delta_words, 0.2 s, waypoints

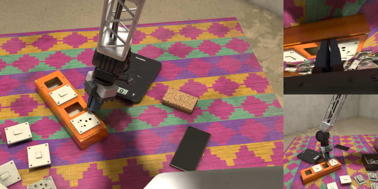R -121 934 773, -30 93 -22, 60 0 -80, 4. Camera 1018, 2 75 66, 100 -3 0

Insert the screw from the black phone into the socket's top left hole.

R down 1 close 4
